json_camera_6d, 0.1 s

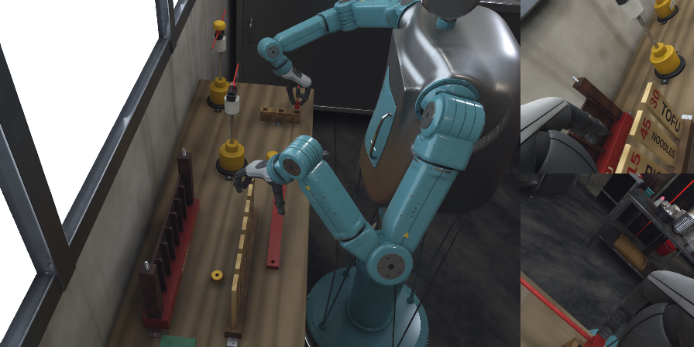R 128 -245 1727, -4 74 68, 99 11 -5, 3, tips 15 34 124, 16 60 125, 7 44 66. L 3 56 1177, -4 74 68, 76 46 -46, 96, tips 15 12 123, 21 -106 124, 4 -106 125. Base. Camera 1065, 4 -74 -68
{"right": {"position": [0.128, -0.245, 1.727], "rotation": [0.111, -0.668, 0.736, 0.993, 0.106, -0.054], "gripper": 0.003, "thumb": [0.015, 0.034, 0.124], "index": [0.016, 0.060, 0.125], "middle": [0.007, 0.044, 0.066]}, "left": {"position": [0.003, 0.056, 1.177], "rotation": [0.651, -0.495, 0.576, 0.759, 0.461, -0.461], "gripper": 0.096, "thumb": [0.015, 0.012, 0.123], "index": [0.021, -0.106, 0.124], "middle": [0.004, -0.106, 0.125]}, "base": [0.000, 0.000, 0.000]}

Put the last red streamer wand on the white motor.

{"right": {"position": [0.118, -0.246, 1.706], "rotation": [0.265, -0.650, 0.712, 0.963, 0.207, -0.171], "gripper": 0.000, "thumb": [0.016, 0.046, 0.120], "index": [0.018, 0.047, 0.121], "middle": [0.007, 0.044, 0.063]}, "left": {"position": [0.003, 0.056, 1.177], "rotation": [0.651, -0.495, 0.576, 0.759, 0.461, -0.460], "gripper": 0.096, "thumb": [0.015, 0.012, 0.123], "index": [0.021, -0.106, 0.124], "middle": [0.004, -0.106, 0.125]}, "base": [0.000, 0.000, 0.000]}
